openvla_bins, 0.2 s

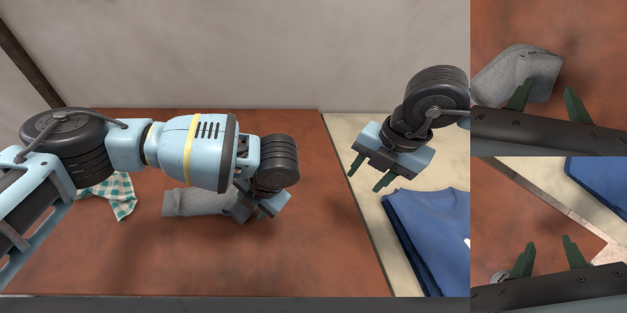R 287 49 459, 0 65 76, 70 54 -46, 46. L 40 123 515, -14 55 82, 74 61 -28, 55. Base. Head 0 50. Camera 1342, 0 -64 -77

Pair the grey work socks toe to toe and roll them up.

128 128 128 128 128 128 107 128 139 140 128 129 127 95 128 128 128 128 128
